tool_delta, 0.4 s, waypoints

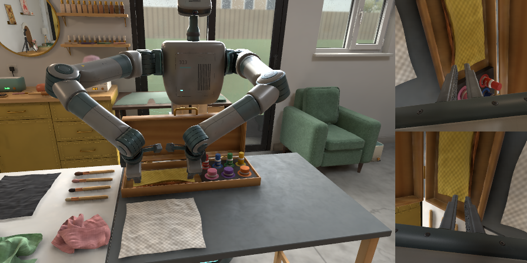R -229 536 892, -10 82 56, 14 57 -81, 16. L -25 536 927, -9 82 57, -13 -57 81, 16. Base. Camera 600, 0 36 93, 100 -1 0

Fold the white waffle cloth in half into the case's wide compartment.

R500489443489500500510 L500510443512501500510 B500500500
